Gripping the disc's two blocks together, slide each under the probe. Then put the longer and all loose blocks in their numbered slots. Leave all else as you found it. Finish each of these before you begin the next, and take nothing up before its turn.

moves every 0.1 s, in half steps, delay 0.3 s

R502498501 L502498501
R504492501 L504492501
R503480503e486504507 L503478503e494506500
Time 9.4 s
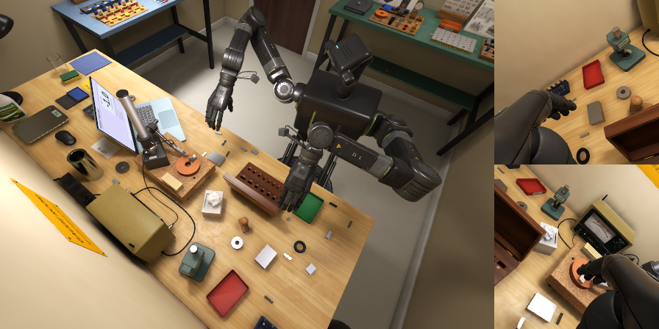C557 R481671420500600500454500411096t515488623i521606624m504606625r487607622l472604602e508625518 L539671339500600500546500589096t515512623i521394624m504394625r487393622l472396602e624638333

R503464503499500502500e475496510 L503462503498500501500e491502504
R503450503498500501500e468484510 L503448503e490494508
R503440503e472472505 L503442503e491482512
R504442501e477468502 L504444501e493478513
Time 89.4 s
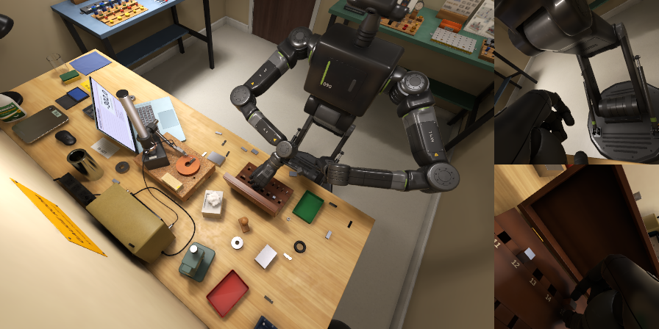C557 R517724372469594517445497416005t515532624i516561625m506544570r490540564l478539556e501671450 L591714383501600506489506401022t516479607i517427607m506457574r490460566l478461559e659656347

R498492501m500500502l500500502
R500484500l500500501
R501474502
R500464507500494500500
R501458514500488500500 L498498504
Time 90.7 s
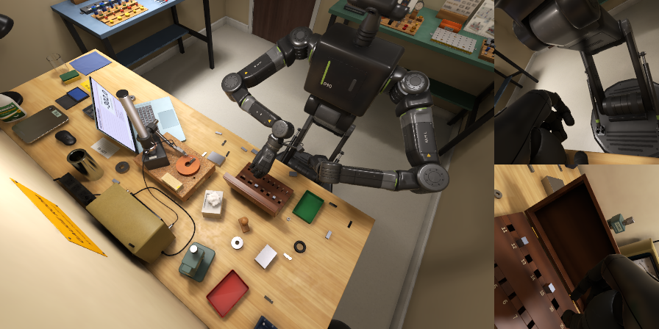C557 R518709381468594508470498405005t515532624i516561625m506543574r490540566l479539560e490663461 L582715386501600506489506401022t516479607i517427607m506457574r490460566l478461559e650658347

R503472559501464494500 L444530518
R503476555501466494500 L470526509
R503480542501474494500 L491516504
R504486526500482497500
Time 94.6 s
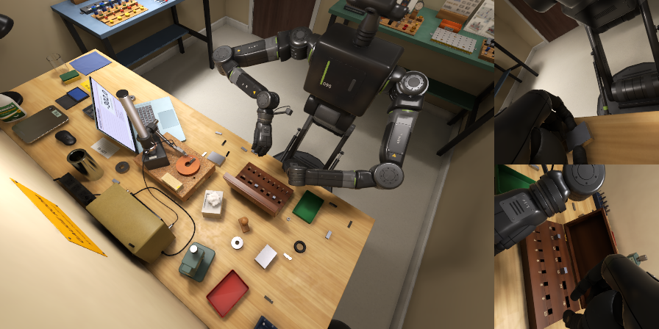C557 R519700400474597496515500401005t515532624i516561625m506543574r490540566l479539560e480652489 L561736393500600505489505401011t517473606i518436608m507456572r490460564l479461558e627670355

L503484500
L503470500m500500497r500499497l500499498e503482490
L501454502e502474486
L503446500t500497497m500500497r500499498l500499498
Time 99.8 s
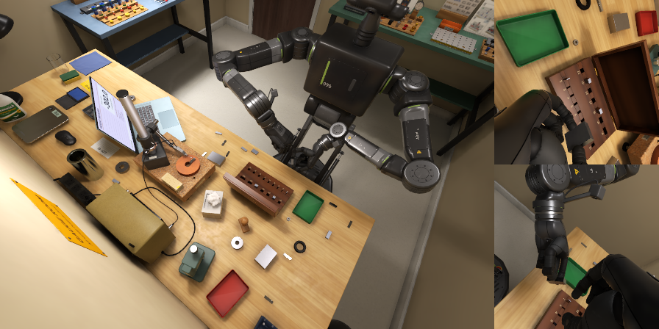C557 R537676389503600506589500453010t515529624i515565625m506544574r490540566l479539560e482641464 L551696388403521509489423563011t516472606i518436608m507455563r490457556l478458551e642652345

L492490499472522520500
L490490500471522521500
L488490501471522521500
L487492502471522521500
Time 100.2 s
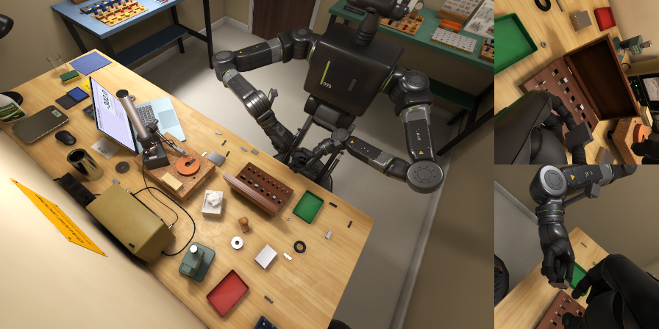C557 R537676389503600506589500453010t515529624i515565625m506544574r490540566l479539560e482641464 L549694388403511522510437577011t516472606i518436608m507455563r490457556l478458551e646652345

L484492505472522520500
L473488510474520519500
L459484518479518515500t500497498i501507498
L454484521487512509500
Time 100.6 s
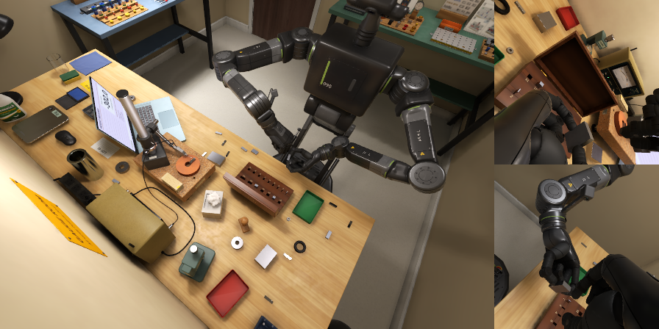C557 R537676389503600506589500453010t515529624i515565625m506544574r490540566l479539560e482641464 L546693388406503535530455584011t516472606i518436608m507455563r490457556l478458551e649653345

L460486519
R502498503 L478490511
L493494507
L501498502
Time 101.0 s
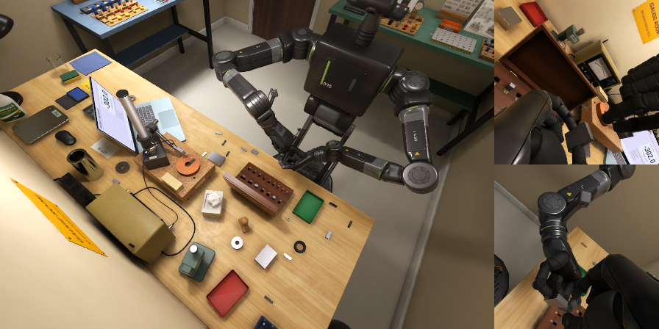C557 R537676389503600506589500453010t515529624i515565625m506544574r490540566l479539560e482641464 L538690392410499545542469585011t516472606i517436609m507455563r490457556l478458551e644654346

hold
hold
hold
hold
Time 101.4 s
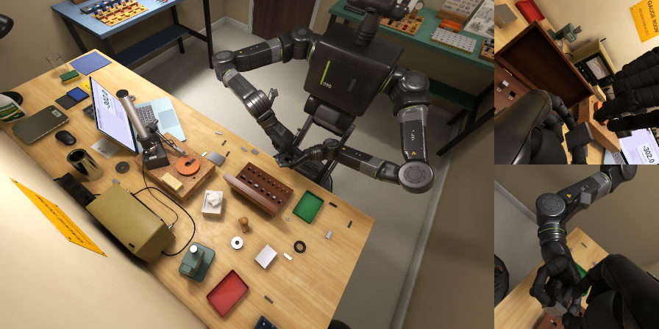C557 R537676389503600506589500454010t515529624i515565625m506544574r490540566l479539560e482641464 L536690393410499544542469585011t516471606i517436609m507455563r490457556l478458551e641654346

R501498502
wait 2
R501508504497502502500
R500516507495504504500
R501524509494506505500
R501526509494506505500
R503524508
R504518505t500503500i500498500
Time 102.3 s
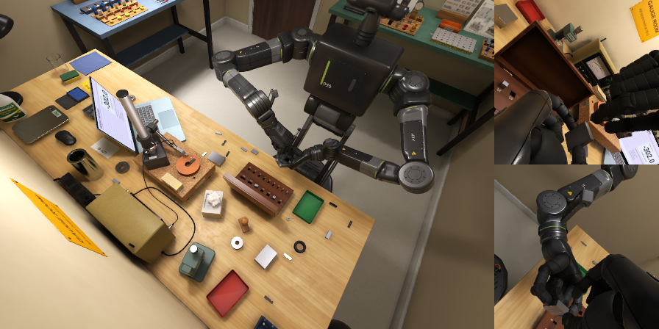C557 R537678389502600504588501452010t515529624i515565625m506544574r490540566l479539560e481642465 L536690393410499544542469585011t516471606i517436609m507455563r490457556l478458551e641654346

R502510503t500506500i501496500
Ri501495500
R501502502t500505500i501495500
Rt500504500i500496500
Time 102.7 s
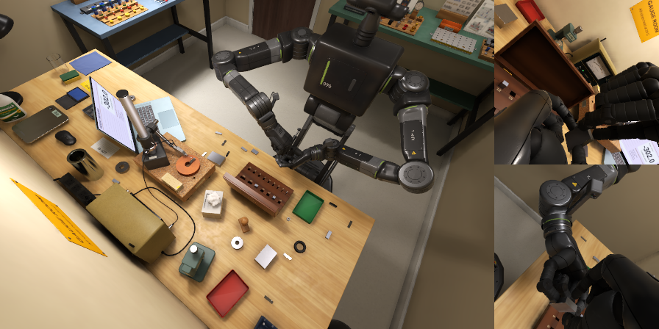C557 R537682390500600501587501450010t515529624i515565625m506544574r490540566l479539560e481644467 L536690393410499544542469585011t516471606i517436609m507455563r490457556l478458551e641654346

R501502502t500504500i500495500
Rt500504500i499500500
Rt500502499i500497499
Rt500506497i501493497m500500499r500500498l500500499
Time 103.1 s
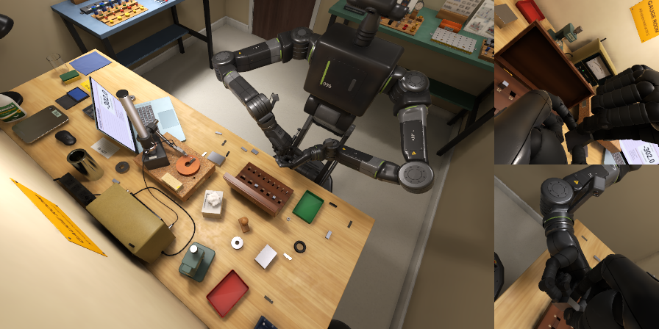C557 R537684390500600501587501450001t515535624i516559626m506544574r490540566l479539560e481644468 L536690393410499544542469585011t516471606i517436609m507455563r490457556l478458551e641654346

Rt501510496i502488496m500500497r500500497l501500497
Rr500500497
Rt501510497m500500497r500500497l501501497
Rm500500497r500500497 Lt501499499i501504498
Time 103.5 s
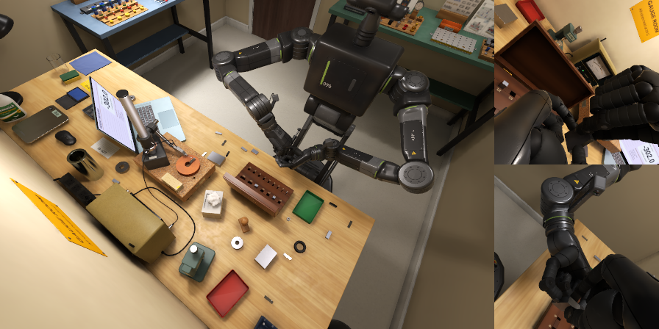C557 R537684391500600501587501450000t515537624i516558626m506544574r490540566l479539560e481645468 L536690393410499544542469585011t516471606i517436609m507455563r490457556l478458551e641654346

Rm500500497r500500497l500500498 Lt501500500i500501500
Rm500500497r500500497l500500498 L503498500499500498500t500501500i500499500
Lt499502500i500498500
Rm500500497r500501497l500501498 L501498502498502497500t499503500i500498499
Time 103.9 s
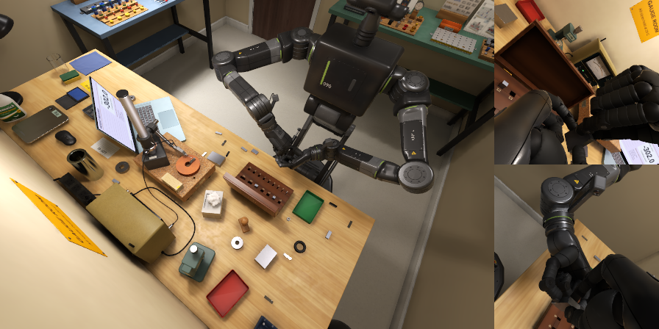C557 R537684390500600501587501450000t515538624i516557625m506544571r490540562l479539556e481645468 L536690393410499544542469585011t516471606i517436609m507455563r490457556l478458551e641654346

L501498502498502497500t499503500i499497499
Rm500500497l500501498 L501498502498502497500t500506500i499493500m500501504r500501504l500502503
Li499494500m500502507l500501503
R500500500500504500500m500501498r500501499l500501499 L501498502498500497500m500501507r501503504l501502506
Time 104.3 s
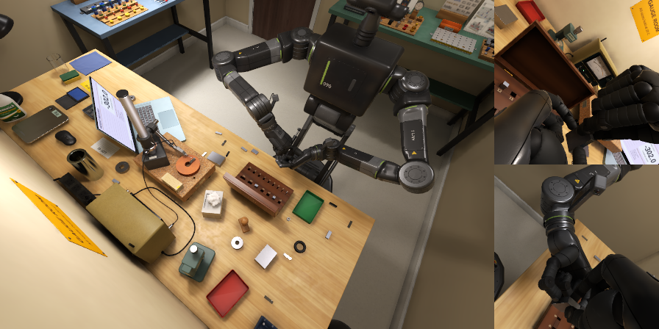C557 R537684391500600501587501450000t515538624i516557625m507544567r490541558l479540553e481645468 L536690393411501545542469585014t516474606i517434609m507455563r490457556l478458551e641654346

R494502499500508500500 Li500499499m500500506r500501505l501500503
R486508498501518502500 L509496496m500499504r500501505l500500503
R476514495502530503500r499501499e495492516 L525498490r500499503l500500502
R471520494504538505500 L537498483504496499500t501495500i501505500m500500502r500500503l501501503
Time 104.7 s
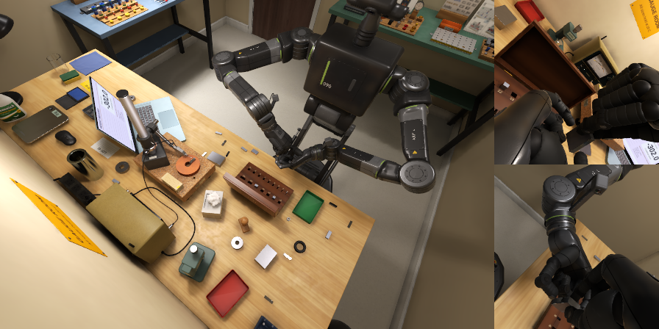C557 R537684390500600501587501450000t515538624i516557625m507544564r490541557l478541551e481645468 L536690393411503545542469585022t516479606i516427609m507457568r490458559l478459554e641653345

R467520492505542506500 L545502477510488500500l501501502
R466522490505542506500 L542504477517480500500i501505500
R466522490504542505500 L536506479524474500500t500498500i500503500
R466524490502542506500 L529506482529470499500
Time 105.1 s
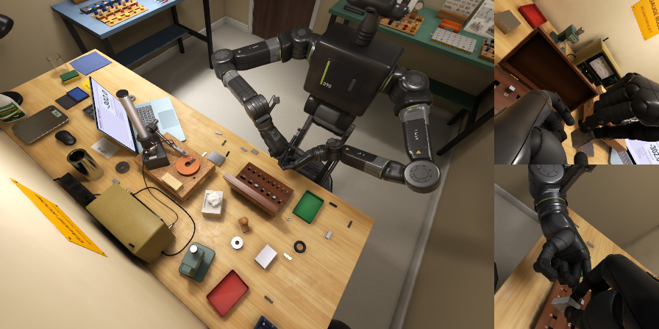C557 R533687389498600503576503435000t515538624i516557625m507545563r490543556l478542551e480644471 L540690391411504545541468585022t516479606i517428608m507456574r490459565l478460558e645651345

R465524493502544506500 L527508483529466499500e506526508
R467524492505544506500 L524508482527466500500t500500499i500503499m500500499r500500499e500524507
R467522492505542506500 L524508482527466500500t500499500i500501500m499500500
R466524490505542506500 L523508481529468499500i500501500
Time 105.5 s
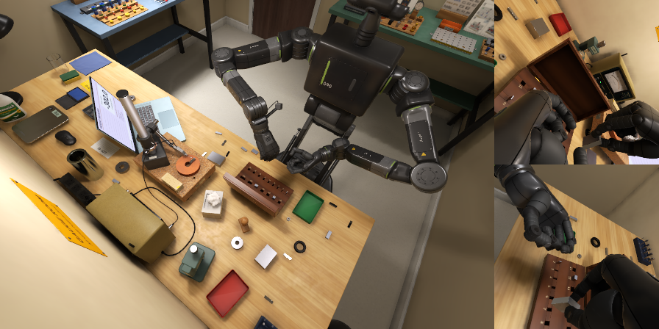C557 R525692388496600507555508417000t515538624i516557625m507545563r489543556l478542551e479644473 L547691386405499530527455585014t517474607i517433608m507457574r490460566l479461559e651655346

R467524492504542505500 L523508481529468499500i500499500
R469526491504542505500 L520508480529466499500i500499500
R469526491504542505500 L520508480527466500500
R469526491505542506500e503506488 L520508480527468500500
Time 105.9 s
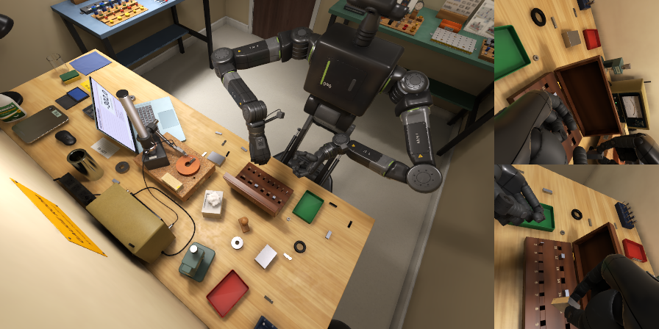C557 R518697386495599512528512405000t515538624i516557625m507545563r489543556l478542551e480645474 L551693381400496507508439579013t517473606i517435608m506457574r490460566l479461559e652659347

R468526493503542508500e505506484 L520508480529468499500m501500500
R470528492503542508500e505508484 L518508480529468499500
R470530492504544505500 L518508480529466499500
R473530493504544505500 L519508479527466500500
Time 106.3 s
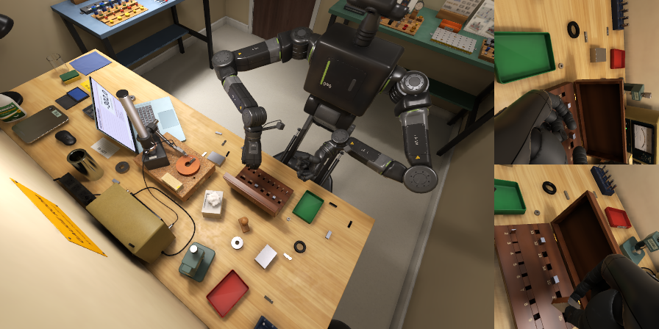C557 R512703384496599516499516401000t515538624i516557625m507545563r489543556l478542551e480647472 L555695376401498484491425566013t517473606i518434608m506457574r490460566l479461559e652664349

R475532493505542506500 L519506479529466499500
R476532495505540506500 L518508477529468499500
R482532496505540506500 L516508478529468499500
R486530498504534505500 L516508478529466499500
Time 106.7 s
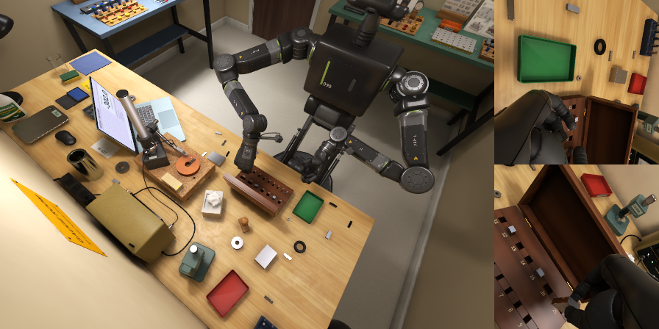C557 R506709383498598519470518406000t515538624i516557625m507545563r489543556l478542551e482650469 L559697370407504463478414547013t517473606i518434608m507457574r490460566l479461559e651667351

R492522499502526503500 L516506478527466500500
R494512499500516503500 L515506477527466500500
L517508475529468499500
L517506475529468499500
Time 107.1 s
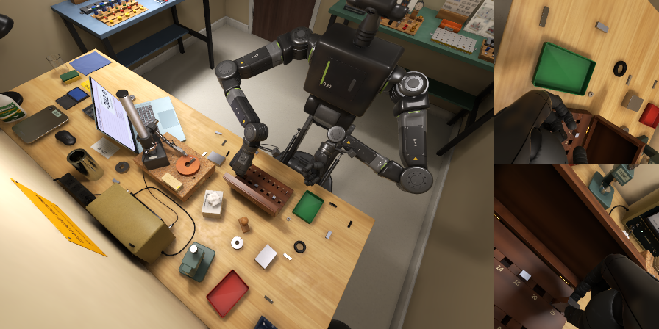C557 R502715382500597523446519418000t515538624i516557625m507545563r489543556l478542551e484654464 L563699365418514445469408523013t517473606i518434608m507457574r490460566l479461559e650669352

L517506475527468500500
L515506477528466502500
L515508477528468502500
L514508475530468503500
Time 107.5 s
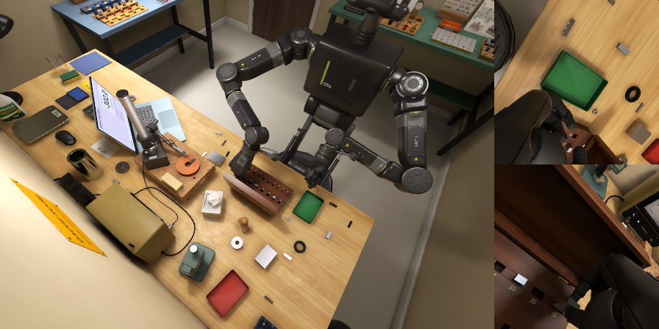C557 R501717381501597522440518422000t515538624i516557625m507545563r489543556l478542551e485655463 L566701360432527432466406497013t517473606i518434608m507457574r490460566l479461559e651670352

L516508474528468504500
L516508474529468506500
L517508473529468506500
L516508474529468506500
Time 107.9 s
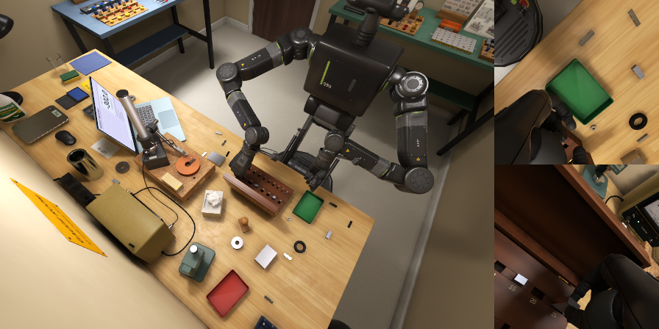C557 R501717382501597523440518422000t515538624i516557625m507545563r489543556l478542551e485655463 L569704354447540425470409472013t517473606i518434608m507457574r490460566l479461559e652671353

L516508474529470506500
L514508472527468507500
L516508471527468507500
L514508472527468507500
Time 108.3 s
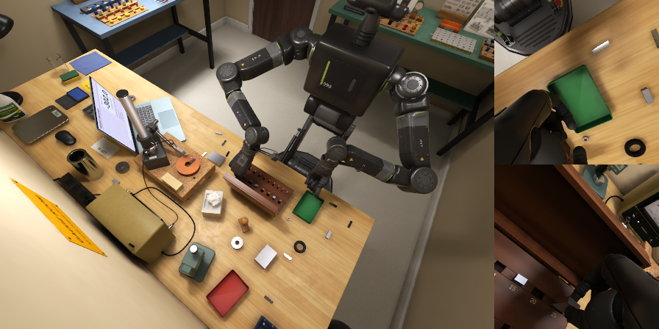C557 R501717381501597522440518422000t515538624i516557625m507545563r489543556l478542551e485655463 L573706349462554425482416449013t517473606i518434608m507457574r490460566l479461559e655671353

L516508471530470508500
L516508471530470508500
L516508471527468507500
L514510472527468507500
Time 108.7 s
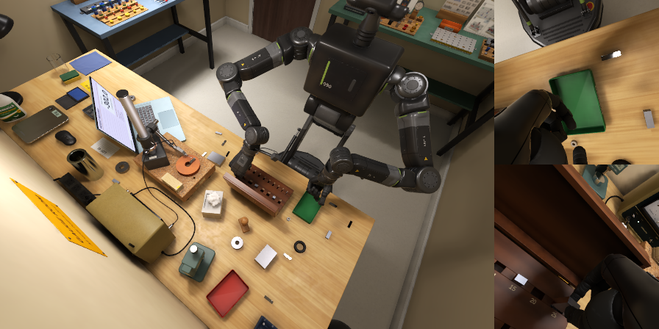C557 R501717381501597522440518422000t515538624i516557625m507545563r489543556l478542551e485655463 L576709344475566429499427432013t517473606i518434608m507457574r490460566l479461559e658671354

L514510472527468507500
L516510471529468506500
L518510470529468506500
L518510470527470507500
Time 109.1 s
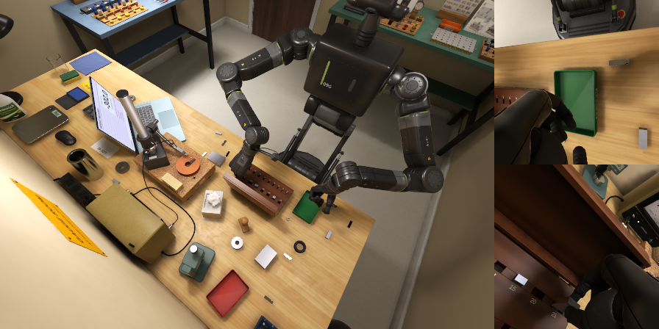C557 R501717381501597523440518422000t515538624i516557625m507545563r489543556l478542551e485655463 L579711338486579440518442420013t517473606i518434608m507457574r490460566l479461559e661671354

L516512471527470507500
L516512471527468507500
L516512471529468506500
L514510478524474505500
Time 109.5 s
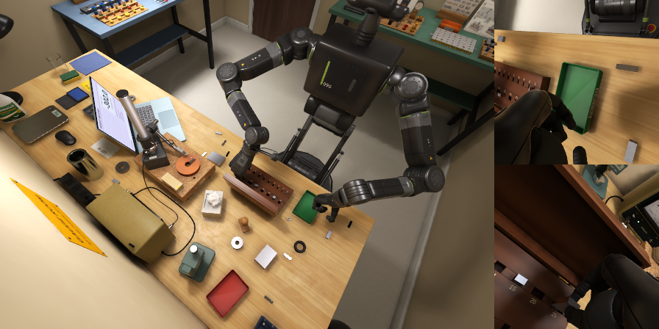C557 R501717381501597523440518422000t515538624i516557625m507545563r489543556l478542551e485655463 L582714333493588453535458416013t517473606i518434608m507457574r490460566l479461559e663671355

L507504490
hold
hold
hold
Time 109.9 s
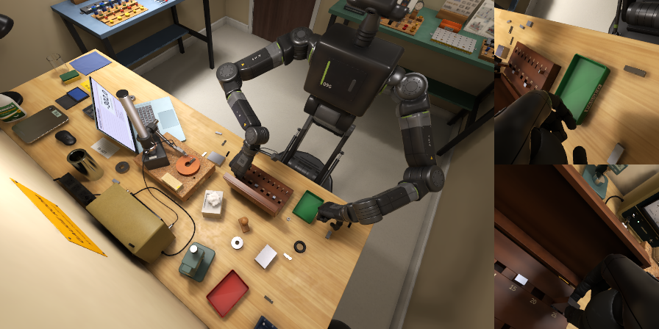C557 R501717381501597523440518422000t515538624i516557625m507545563r489543556l478542551e485655463 L586717327498596471555477420013t517473606i518434608m507457574r490460566l479461559e664672356

hold
L506504491510488503500
L510512480522476506500
L514518472529468506500
L514518472529468506500
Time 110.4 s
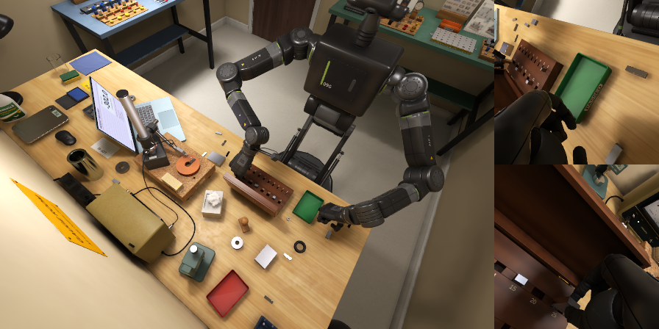C557 R501717381501597523440518422000t515538624i516557625m507545563r489543556l478542551e485655463 L586717327498596472557478421013t517473606i518434608m507457574r490460566l479461559e664672356

L516518474527468507500
L514518478526470508500
L511514485521476505500
L507510490514484502500
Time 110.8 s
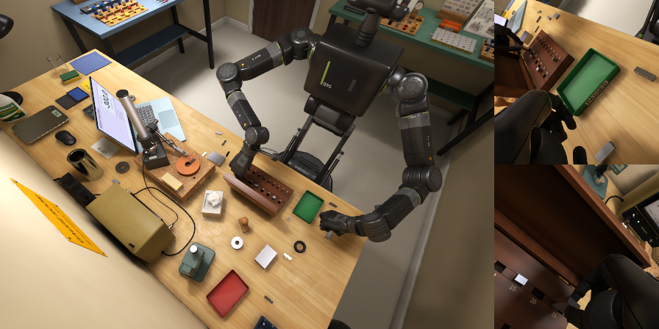C557 R501717381501597523440518422000t515538624i516557625m507545563r489543556l478542551e485655463 L588721323498599488571493430013t517473606i518434608m507457574r490460566l479461559e663674356

hold
hold
hold
L501498502500500500500
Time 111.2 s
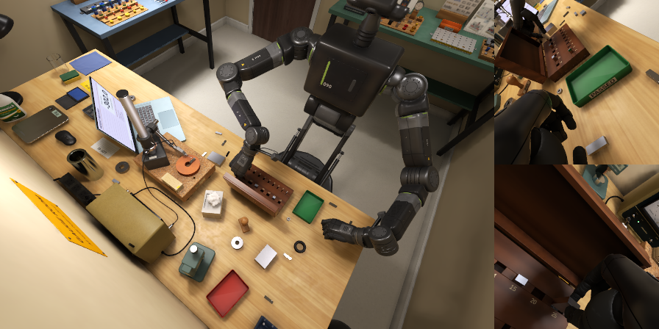C557 R501717381501597523440518422000t515538624i516557625m507545563r489543556l478542551e485655463 L590724320495600503582506443013t517473606i518434608m507457574r490460566l479461559e663675357

hold
hold
R500500503502500499500 L500508503
R499502506 L501520502
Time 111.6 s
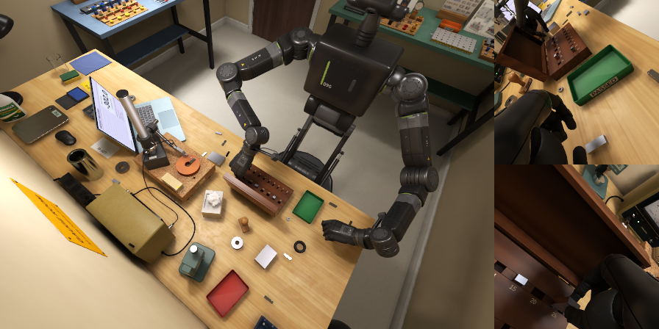C557 R501717381501597523440518422000t515538624i516557625m507545563r489543556l478542551e485655463 L590724319495600504582506444013t517473606i518434608m507457574r490460566l479461559e662675357

R499502506500500497500 L502536503
R499502506 L502542503498502501500
L501540504
R500500503 L501532504
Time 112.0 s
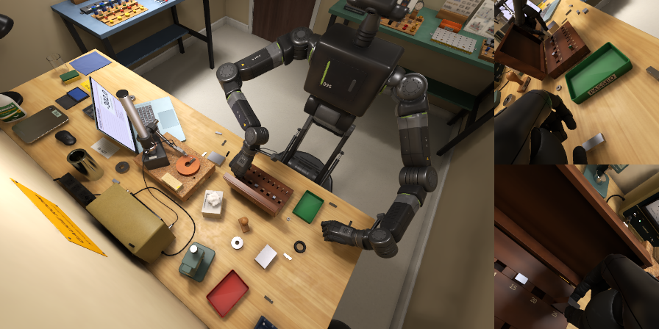C557 R501718382501597523440519422000t515538624i516557625m507545563r489543556l478542551e485655463 L590726319495600504582506444013t517473606i518434608m507457574r490460566l479461559e662676357

R497500502 L501522502
R496502501 L500514503
R494502502
R496502501 L500500503t501497500i500503500
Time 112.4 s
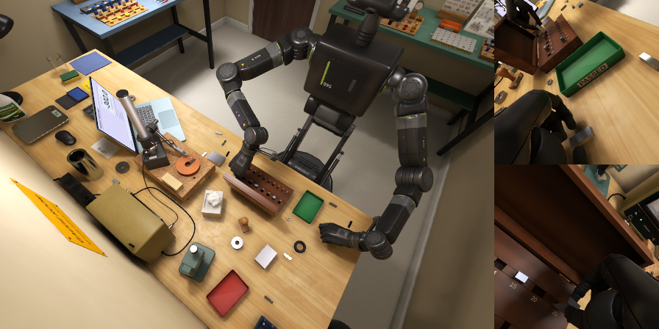C557 R501718382502597523441520422000t515538624i516557625m507545563r489543556l478542551e485655464 L591735320494600504582507443013t517473606i518434608m507457574r490460566l479461559e660678359

R494502502 Lt501495500i501505500
R497502502501500502500
R500500503503500508500 Li500505500
R506500501505498516500 Li500505500
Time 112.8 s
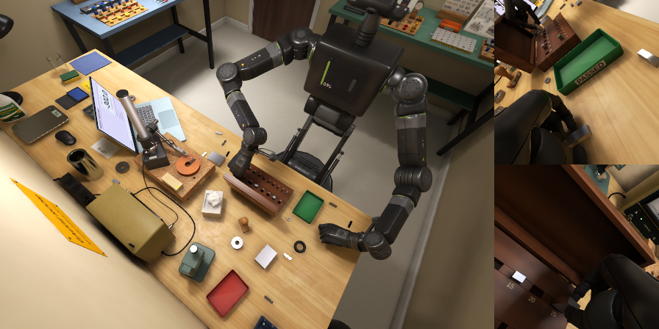C557 R500719382502597523441520422000t515538624i516557625m507545563r489543556l478542551e485655464 L591736319494600503582506443011t517472606i518435608m507457574r490460566l479461559e660678359

R510498500503496525500 Lt500498500i500505500
R511500502502496526500 Lt500497500i501505500
R510500503499498526500e509498479 Lt500500499i500501499
R508504504498498524500 Lt500498499i500503498m500500498r500500499l500500499
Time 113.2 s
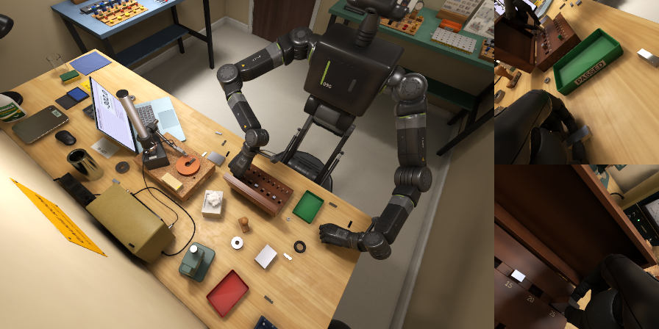C557 R500720382497597525440518422000t515538624i516557625m507545563r489543556l478542551e486656462 L591736320495600503582506443004t518468606i518441608m507457574r490460566l479461559e660678359

R508504504497498520500 Lt501495498i501505497m500500497r500500497l500500497
R506504505496500515500 Lm500500497l501500497
R504500505497500510500 L500494503t500495498i501507497m500500497r500500497
R502500503 L500488503m500500497r500500497l501499498
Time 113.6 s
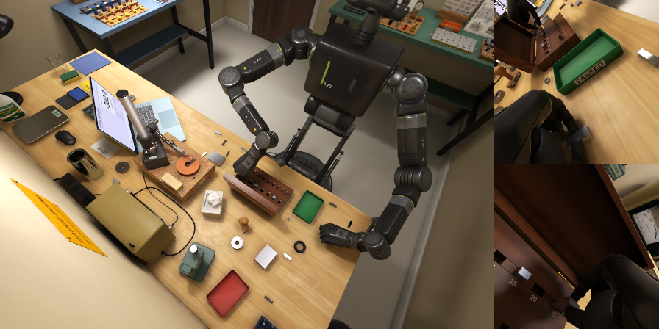C557 R501720382480595525439508421000t515538624i516557625m507545563r489543556l478542551e487656458 L591736320495600503582506443003t517467606i518443608m507457574r490460565l479461559e660678359

L501482502m500500497l500500498
L500476500t501495497m500500497r500500497l500500498
L498462501m500500497l500500498
L500448503m500500497r500499497l500499498
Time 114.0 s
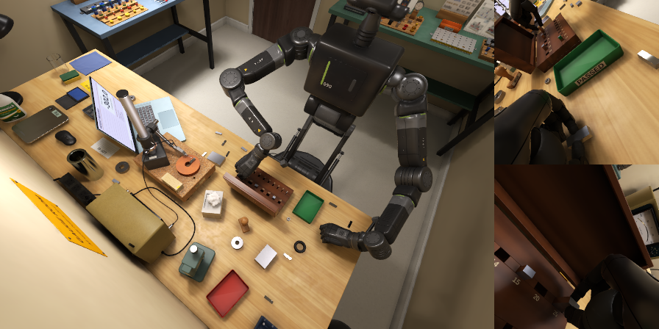C557 R502721383473593523439502421000t515538624i516557625m507545563r489543556l478542551e488657457 L591736320495600503582506443002t518466606i518443608m507457569r490460562l479461556e660678359

L501446502
Rt501509497i502489496 L501456502m500499498l500499498
L500476503r500499499
L500490503
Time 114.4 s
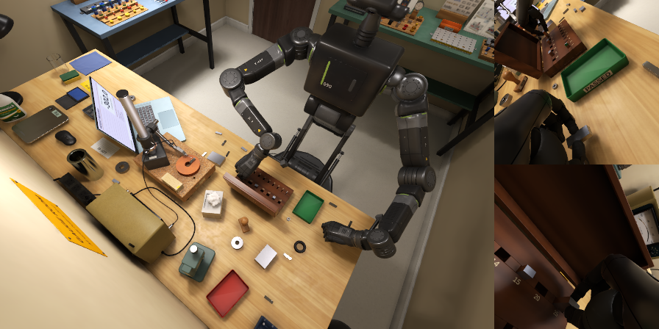C557 R502721383473593523439502421000t515538624i516557625m507545563r489543556l478542551e488657457 L591728319494600503582506443002t518466606i518443608m507457565r490459558l479460553e662677358

hold
Lm500499499r499499499l500499500
hold
hold
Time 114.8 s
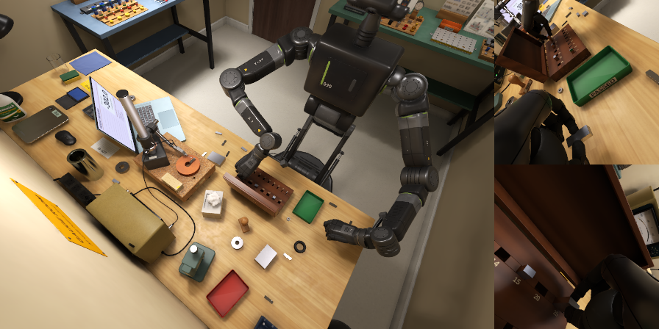C557 R502721383473593523439502421000t515537624i516557625m507545563r489543556l478542551e488657457 L591724320494600503582506443002t518466606i518443608m507456564r490458557l478459551e663675357

R502498503500500503500 L496494505502494499500
R504500502501500504500 L494488509504488499500
R505504504501500504500 L492480516507476500500
R502508503501500504500 L489474523510468500500
R501510504 L487472527512462499500
R500508503t500507498i501492497 L484472529513460501500e535502511
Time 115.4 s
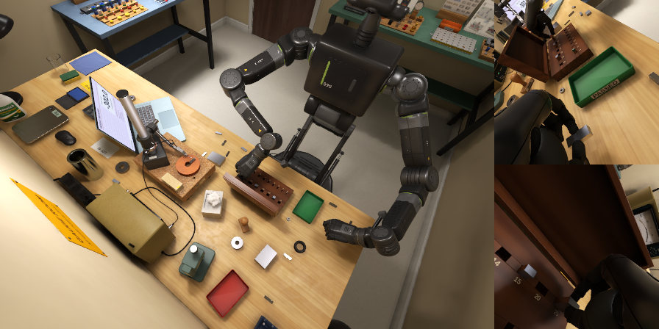C557 R502721383472593523439502421000t515537624i516557625m507545563r489543556l478542551e489657457 L590723320495600504584507446003t518466606i518443608m507455563r490458556l478458551e663675358

R500504503t500502499i500497499 L482474530513460501500
R501502502t500499500i500501500 L481476531513460501500
Rt500499500i500501500 L480478534513460501500
Rt500499500i500502500 L480478534513460501500
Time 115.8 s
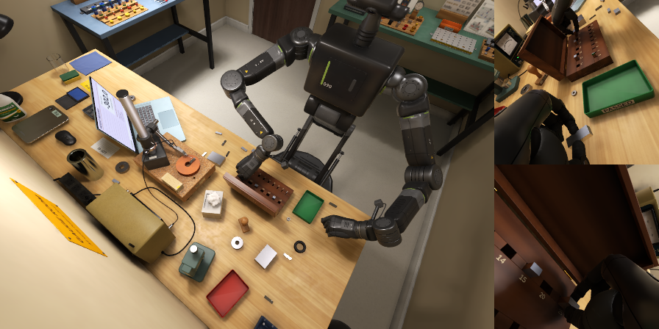C557 R502723383470592524439501421000t515537624i516557625m507545563r489543556l478542551e489658456 L588719324494599509593509465003t518466606i518443608m507455563r490458556l478458551e670676360

Rt500498500i500502500 L480478534513458501500
Rt500498500i500502500 L480480534513458501500
Rt500498500m500500502r500499502l500499501 L480482534516460501500
R498496501t500498500i499502500m500501504r501497503l501497503 L480482534514460502500
